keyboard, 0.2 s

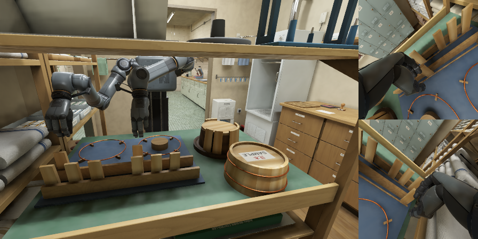R -431 257 572, 0 100 -4, 22 -4 -97, 24, tips 15 8 124, 24 49 120, 6 47 118, -13 40 67. L -166 260 621, -5 97 23, -21 -24 95, 29, tips 17 -24 124, 26 -69 125, 6 -69 124, -13 -40 66. Base. Camera 1227, 0 32 95, 100 -1 0

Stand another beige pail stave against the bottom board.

B 38 0 -0.2
